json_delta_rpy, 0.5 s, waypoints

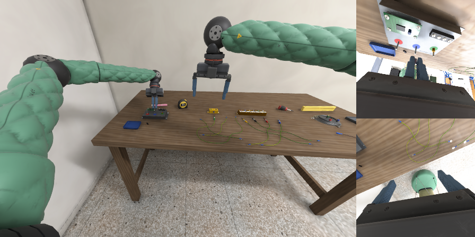R 641 33 1045, 0 0 -100, 0 -100 0, 110. L 780 365 875, -60 -19 -77, 29 -96 1, 7. Camera 149 27 1227, 81 23 -53, 27 -96 0

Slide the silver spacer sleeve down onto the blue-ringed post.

{"right": {"position": {"x": 0.0, "y": 0.1, "z": 0.4}, "rotation": {"roll": 0.1, "pitch": -0.1, "yaw": 0.0}}, "left": {"position": {"x": 0.5, "y": 3.4, "z": -7.6}, "rotation": {"roll": 0.2, "pitch": 0.1, "yaw": 0.0}, "grip": 0.00}}
